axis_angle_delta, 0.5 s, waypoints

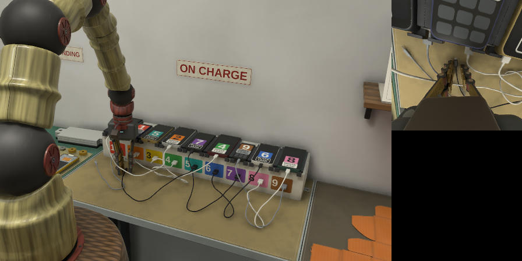R 638 79 20, 0 0 -100, 13 -99 0, 19. Base. Camera -448 -409 682, 89 20 -40, 23 -97 3

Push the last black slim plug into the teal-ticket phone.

position: 0.0 0.0 -0.2; rotation: 0.58 -0.81 0.05 0.1; gripper: 1.0
